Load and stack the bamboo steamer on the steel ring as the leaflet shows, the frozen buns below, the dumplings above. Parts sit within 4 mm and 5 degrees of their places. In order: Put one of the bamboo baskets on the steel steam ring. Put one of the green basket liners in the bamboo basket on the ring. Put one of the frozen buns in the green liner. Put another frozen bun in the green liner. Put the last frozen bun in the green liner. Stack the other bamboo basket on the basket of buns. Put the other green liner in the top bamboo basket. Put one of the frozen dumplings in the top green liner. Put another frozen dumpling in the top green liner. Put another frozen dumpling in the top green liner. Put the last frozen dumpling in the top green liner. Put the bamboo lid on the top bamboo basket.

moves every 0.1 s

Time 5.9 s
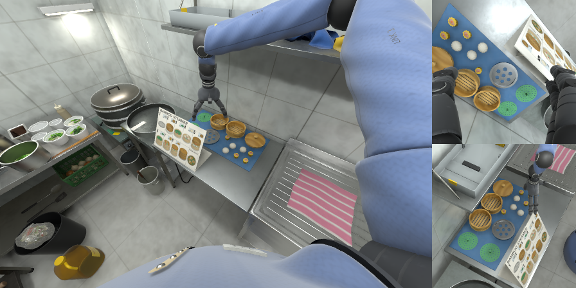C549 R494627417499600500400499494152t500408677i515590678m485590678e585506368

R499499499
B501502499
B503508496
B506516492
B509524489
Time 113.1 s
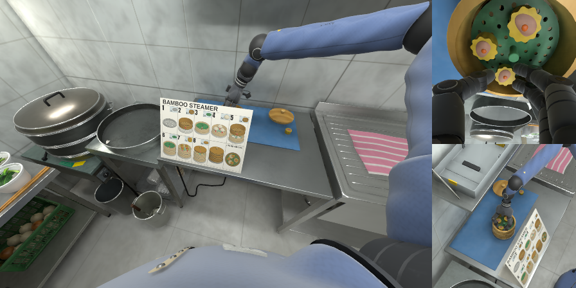C549 R515625424461592505495503400030t500473677i515525678m485525678e631515354

hold
R499498499
R499497499
R499496499m500502500
Rm500501500
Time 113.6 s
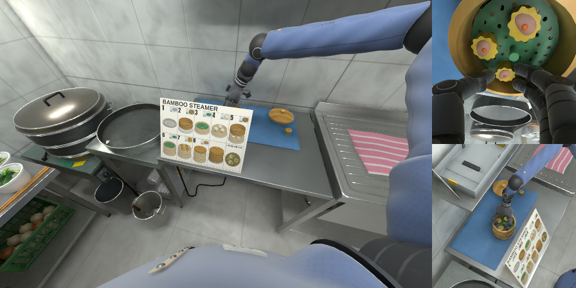C549 R515624424461592505495503400032t500472677i515526678m485527678e631515354

Ri500501500
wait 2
R502492498
R504483497
R508473496
R513469495500498499500
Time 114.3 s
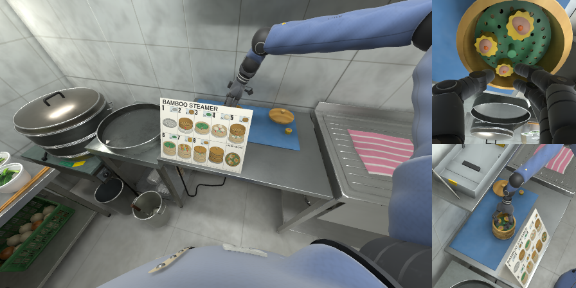C549 R517618423461592505495503400033t500472677i515527678m485527678e634512352

R527476494501496497500e513484485
R542486492502494496500e519487481
R550496491502493494500e522491480
R551503490502492493500e519494483
R549508490502490493500e516495485
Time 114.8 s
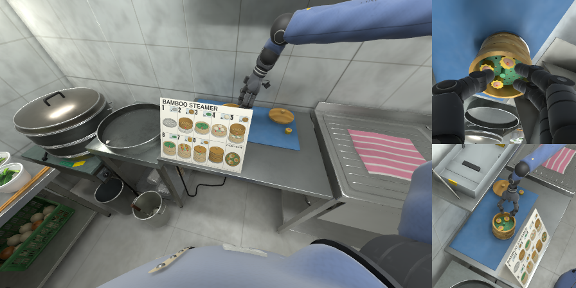C549 R540612420468595505506507400033t500472677i515527678m485527678e644505341

R550510491501489492500e514496486
R549511491502489491500e512498488
R550513490502489491500e515506489
R549513490501489491500e517512490
R549515490501488491500
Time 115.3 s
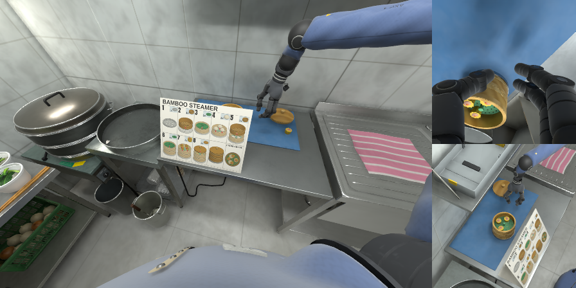C549 R568619415481598503528508404033t500472677i515527678m485527678e654506333

R549516491501488491500
R548516491500489492500
R548517491500490492500e511503490
R547518491500491492500e511507491
R545518491500492493500e516519490
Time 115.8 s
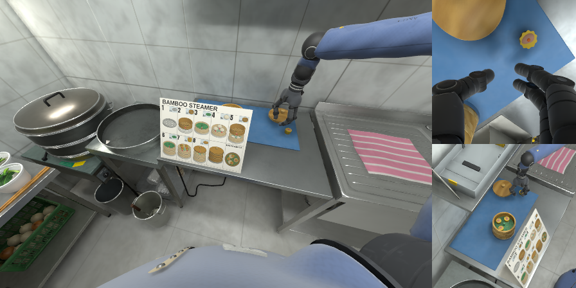C549 R595629411494600501547504412033t500472677i515527678m485527678e661509327

R540517492500494495500e517522490
R531514494500496496500
R520510496500497497500
R508505497
R501501498
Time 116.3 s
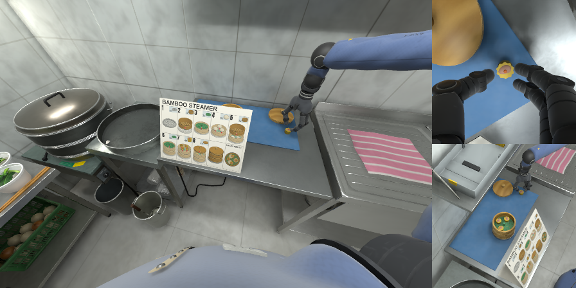C549 R609637408499600501554501416033t500472677i515527678m485527678e667516322

hold
hold
R499503499t500497500i500502500m500502500
R498509498501499499500
R498512499t500498500
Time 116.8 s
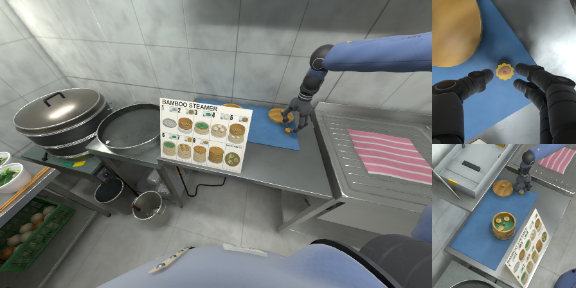C549 R610639408500600501554501416036t500470677i515528678m485529678e667517323

R499510499
R499507499
R499505499
hold
hold
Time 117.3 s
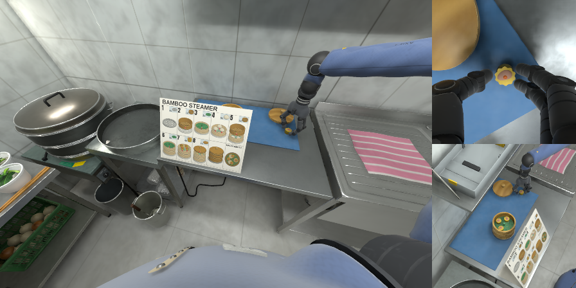C549 R609644408500600501555501416037t500469677i515529678m485529678e667519324

hold
Rt500505500i500494500m500495500
hold
Rt500505500i500494500m500495500
Rt500505500i500494500m500495500
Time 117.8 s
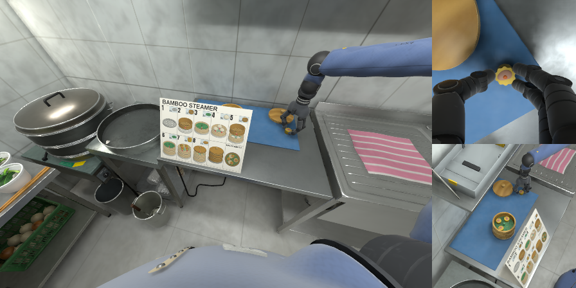C549 R609644408500600501555501416027t500474677i515524679m485524678e667519324

Rt500501500i500499500m500495500
Rt500503499i500497499m500498499
Rt500506498i500495498m500497499
Rt500508497i500494498m500496498
R499494499t500506498i500496498m500497499
R498485499
R490475499499498500500i500495498e493487503
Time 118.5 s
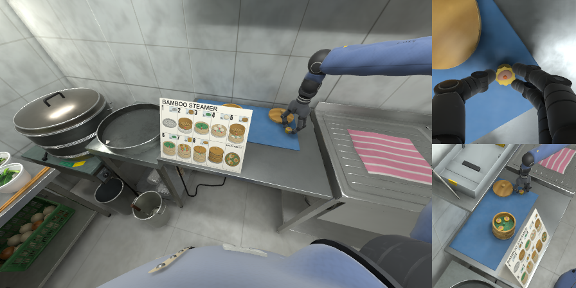C549 R609641408500600502555501416026t500475677i515523678m485524678e667518323

R478467500497496499500m500496499
R466464502496493499500t500506498
R456466503494491499500t500507498i500494499m500495499
R451470503493490499500i500494498m500495498e461479531
R449474503492489500500t500508497i500493498m500494498e457480532
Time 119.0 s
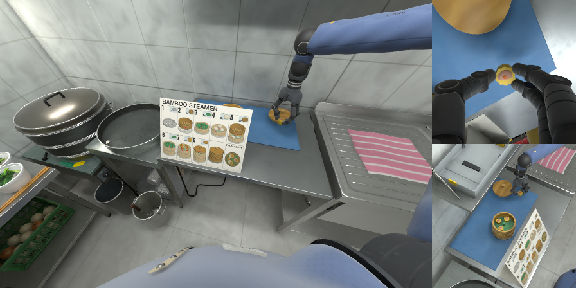C549 R593625409502600495564495423026t500475676i515523678m485524678e653506333

R448477503492488501500e455483532
R448479503492488501500
R447481503491487501500
R446482504491487501500
R446484504492488502500e445491528
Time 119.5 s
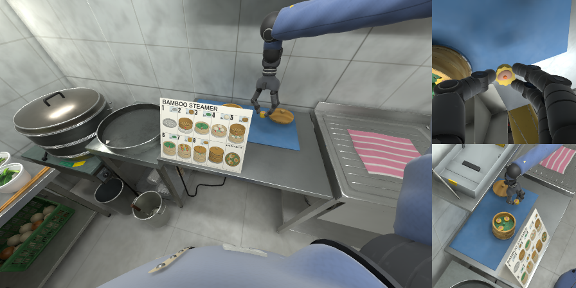C549 R566614411504598480580485442025t500475676i515523678m485523678e627497350

R445485503492488503500
R446487502492489502500e440489522
R446490502493490502500e435485518
R447494503494491503500e436486514
R451499503495493503500e436486510
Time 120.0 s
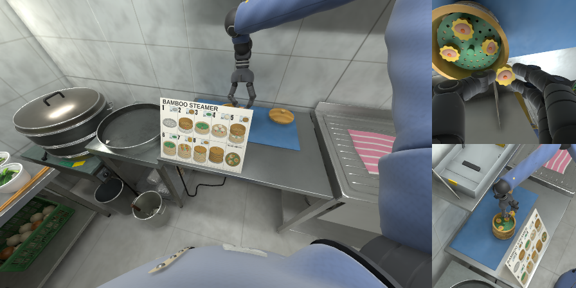C549 R534608412506594466592482465025t500475676i515523678m485523678e594489360

R460504502496494502500e445490507
R474509501498496501500e465502507
R487511500499498501500e484509507
R495506499
hold
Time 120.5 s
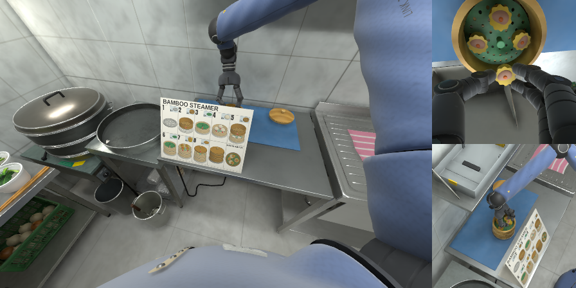C549 R521612413506592462594482472025t500475676i515523678m485523678e578487362

hold
hold
hold
R499506499
R499514498500500501500
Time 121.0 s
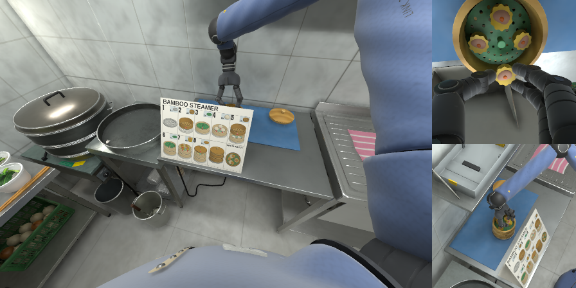C549 R521613413506592462594482472025t500475676i515523678m485523678e578488362

R499519498
R499519498
R499516498
R499512498
R499509498
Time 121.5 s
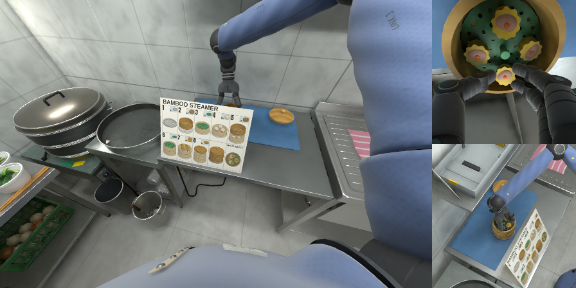C549 R521622413505592462594483472025t500475676i515523678m485523678e580494365

R499506498
hold
hold
Rt500505499i500495499m500496499
Rt500502500i500498500m500499500
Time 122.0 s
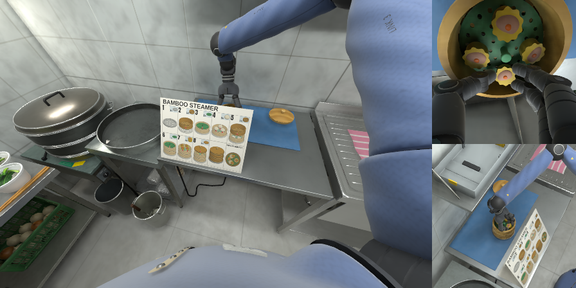C549 R521625413505592462594483472025t500475676i515523678m485523678e580496366

Rt500499500i500501500m500501500
Rt500498500i500502500m500502500
Ri500502500m500502500
hold
hold
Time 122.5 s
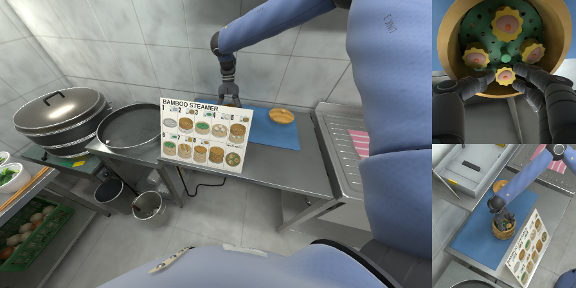C549 R521625413505592462594483472030t500473676i515525678m485526678e580496366

R499498498
R499497498
R499497499t500499500
Ri500502500
hold
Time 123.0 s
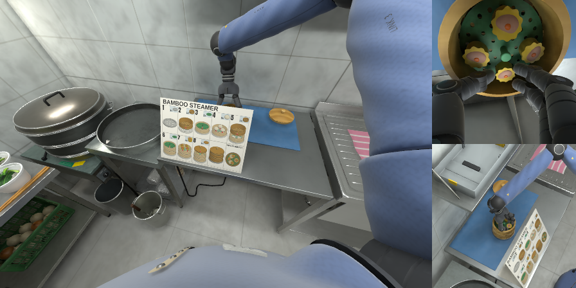C549 R521624413505592462594483472031t500472677i515526678m485526678e580495365

Rm500501500
Rt500499500
hold
R499497499
R500491501
R501484503
R503475505
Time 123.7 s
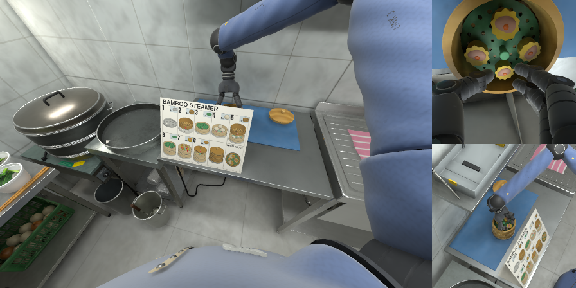C549 R521621414505592462594483472033t500471677i515527678m485527678e580493364

R507469506501501499500
R522472510502504499500
R539481512504506498500
R549491514505507498500
R550498514506508498500
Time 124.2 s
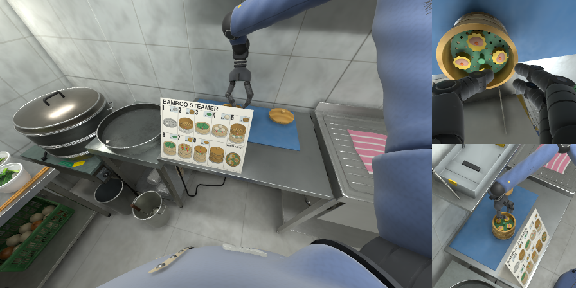C549 R537610420504594467591483463033t500471677i515527678m485527678e589486360

R548503514507509498500
R547505514508510497500e533504492
R547506514508511497500
R546506514508511498500
R548509514509511499500
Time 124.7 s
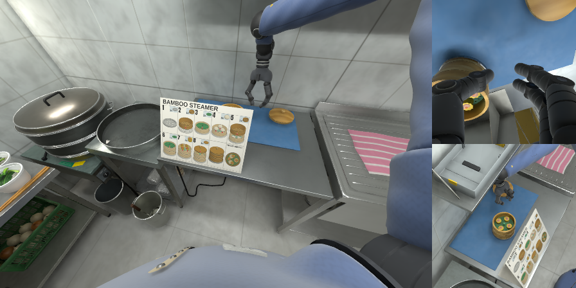C549 R564613429502598479582486444033t500471677i515527678m485527678e610488354

R548511514509511499500e544523491
R548511514508511499500e542526491
R548511514508510499500
R546512514508510499500e535523490
R545513513507509500500e535529491
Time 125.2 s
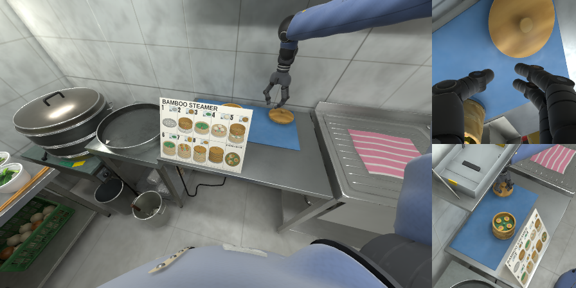C549 R590620438500600493568495427033t500471677i515527678m485527678e631499347

R544514513506508500500e528527493
R540513512505506500500e520521495
R529511509504504500500e515521498
R518508505503503499500e512522500
R508504501e506515501
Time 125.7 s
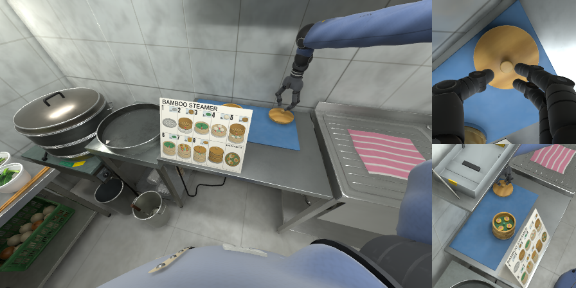C549 R609628445499600501560501420033t500471677i515527678m485527678e643510344

Re501508502
R499498499
R499498499500500500500
R499500499
R499505499
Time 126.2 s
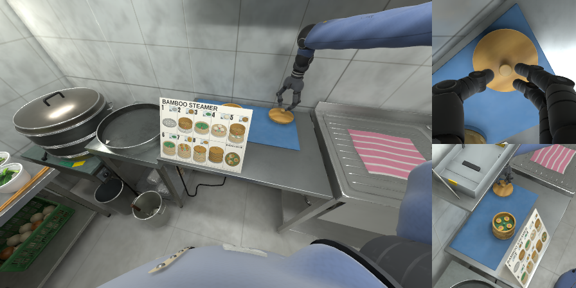C549 R610628445499600501560501420033t500471677i515527678m485527678e644511344

R499510499
R499513499
R499513499
R500510499
R500506499
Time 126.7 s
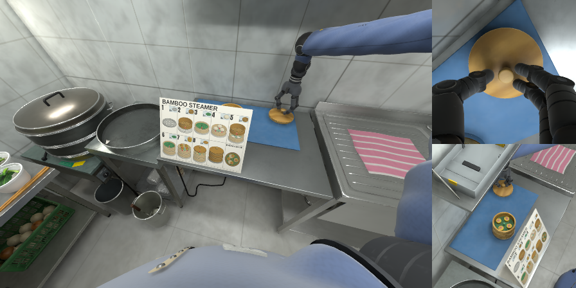C549 R610635445499600501560501420033t500471677i515527678m485527678e644515345

hold
hold
hold
Rt500505500i500494500m500495500
hold
Rt500505500i500494500m500495500
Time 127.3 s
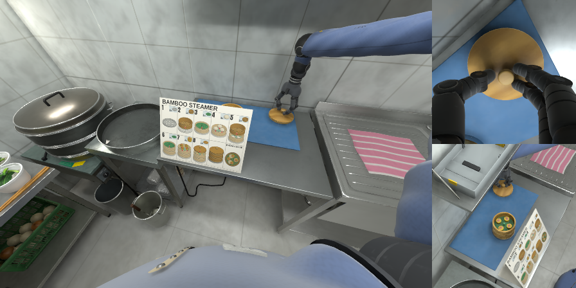C549 R610636445499600501560501420028t500474677i515525679m485525678e644516345

Rt500505500i500494500m500495500
Rt500505500i500494500m500495500
Rt500505500i500497500m500499500
Rt500503498i500496498m500497498
Rt500507497i500493497m500493498
Rt500511495i500490496m500490497
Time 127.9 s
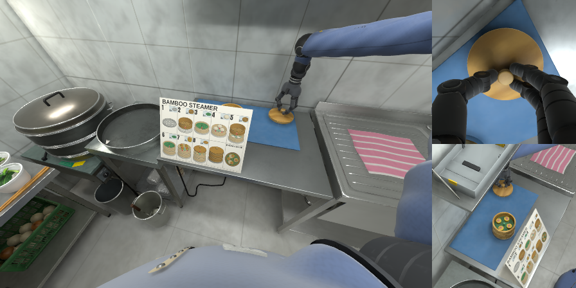C549 R610636445499600501560501420017t500479676i515518678m485520678e644516345

Rm500491497
R499494498t500512496
R498486498
R494475498t500511496
R487464496m500491497
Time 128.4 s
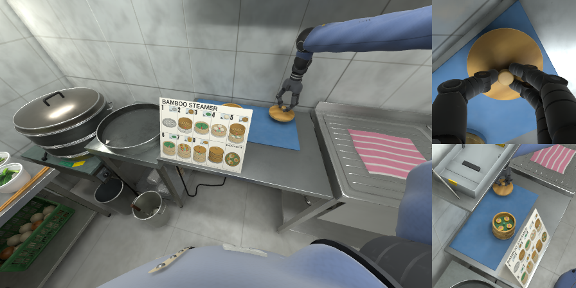C549 R608629444499600501560502420016t500480676i515518678m485520678e644513344

R477459493e491480500
R467461490
R460466489
R458472488
R455475488
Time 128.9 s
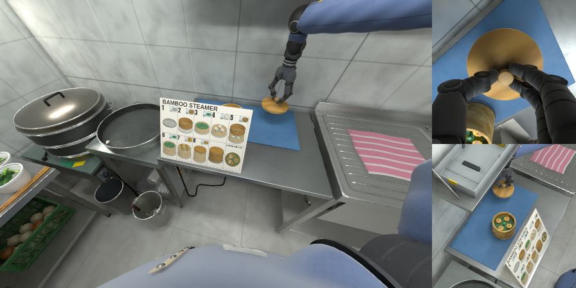C549 R589612439500600502560502420016t500480676i515518678m485520678e640503343

R454478487e482488507
R453480487
R451481487500500500500e479488509
R452484486e474480507
R451486486e472480507
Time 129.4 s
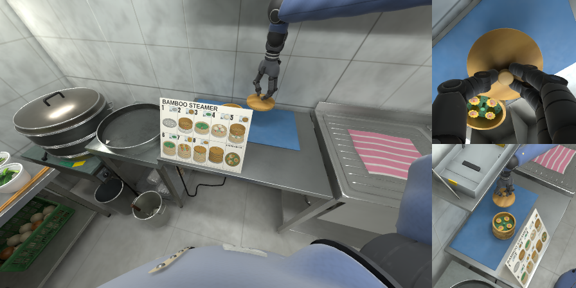C549 R564602432500600502560501420016t500480676i515518678m485520678e630493346

R450487486e475489509
R450490486e476495512
R450493486
R449495486500500500500
R451499486
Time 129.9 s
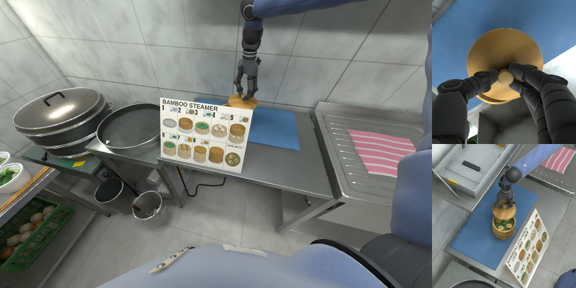C549 R537599425501600502560501420016t500480676i515518678m485520678e616488351

R455503487
R465508489
R477512493e487508509
R490511496e494507506
R497504498e499505503
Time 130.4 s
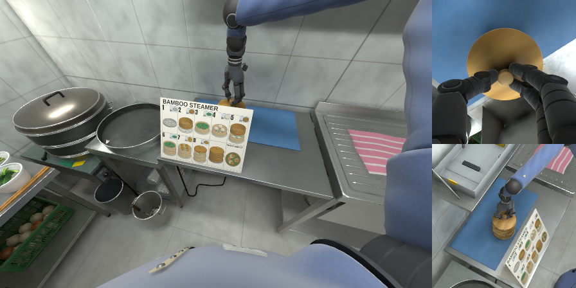C549 R524604422501600501560501420016t500480676i515518678m485520678e607490356

hold
hold
hold
R497501499500500499500
R497503498500500498500
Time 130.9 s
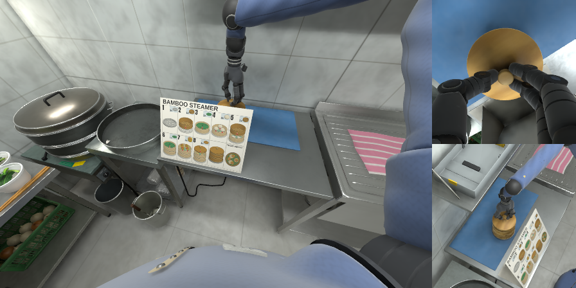C549 R523605422501600501560501420016t500480676i515518678m485520678e607491356

R498505498500500498500
R499506499
R499506499
R499504498
R499502498
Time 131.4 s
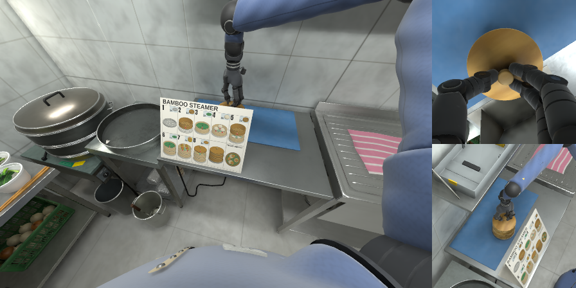C549 R523608422502600501560500420016t500480676i515518678m485520678e605492358

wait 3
Rt500506498i500496499m500495499
Rt500499500i500499500m500499500
Rt500498500i500501500m500501500
Rt500498500i500503500m500503500
Rt500497500i500504500m500504500
